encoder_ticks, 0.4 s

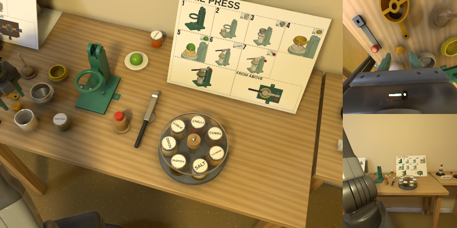R joints -107 44 84 0 52 -21, -28 511 57, 0 -1 -100, 79 61 0, 50. Torso joints 481. Base. Camera 296 -161 957, 12 48 -87, 97 -26 0
832,2549,3009,2047,2636,1811,50,481,0,0,2048

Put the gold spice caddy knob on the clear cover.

833,2557,3011,2047,2627,1810,50,481,0,0,2048
